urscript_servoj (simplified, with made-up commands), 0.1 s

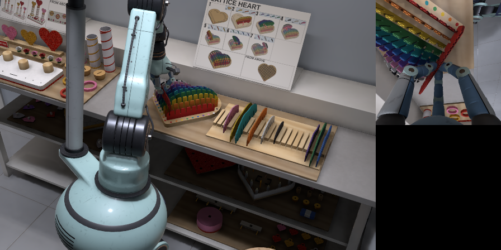R joints -47 25 106 -17 43 -102, 327 339 895, 7 -4 -100, -94 34 -7, 1, tips 0 -11 146, 6 4 146, -6 4 145. Torso joints 231. Base. Camera -546 -914 1906, 49 62 -61, 78 -62 0
servoj([-0.8147, 0.4282, 1.8501, -0.2903, 0.7468, -1.7763])
rq_move(253)
set_thumb([0.000, -0.011, 0.146])
set_index([0.006, 0.004, 0.146])
set_middle([-0.006, 0.004, 0.145])
set_torso([0.231])
set_base([0.000, 0.000, 0.0000])

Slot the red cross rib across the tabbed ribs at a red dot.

servoj([-0.8115, 0.4309, 1.8603, -0.2927, 0.7272, -1.7752])
rq_move(255)
set_thumb([0.000, 0.000, 0.141])
set_index([-0.003, -0.006, 0.139])
set_middle([0.002, -0.005, 0.139])
